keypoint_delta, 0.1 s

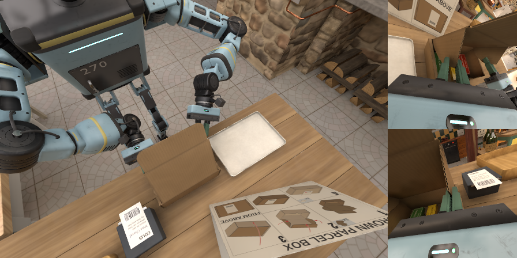R -161 605 148, 46 17 -87, -89 3 -46, 3. L 15 579 272, -10 48 -87, -92 -38 -11, 16. Camera 1508, -2 88 48, 100 2 0

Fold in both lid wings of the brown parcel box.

R488515500508498505517496507 L508510504488510509481504503
